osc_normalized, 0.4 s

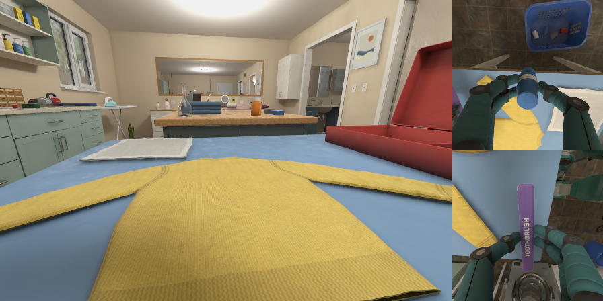R 281 218 74, 0 0 -100, -99 -15 0, 18, tips 0 -19 145, 12 17 146, -12 16 147. L 537 372 168, -1 1 -100, 100 0 -1, 26, tips 0 24 145, 12 -20 147, -12 -19 146. Base. Head -8 15. Camera 186 -13 146, 96 -14 -26, -14 -99 0

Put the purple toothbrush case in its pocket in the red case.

[0.202, -0.221, 0.252, 0.007, -0.007, 0.195, 0.96, 0.000, 0.000, 0.000, 0.000, 0.000, 0.000, 0.000, 0.000, 0.000, -0.127, -0.328, 0.004, 0.000, 0.000, 0.000, 0.82, 0.000, 0.000, 0.000, 0.000, 0.000, 0.000, 0.000, 0.000, 0.000, 0.000, 0.000, 0.000, 0.000, 0.000]
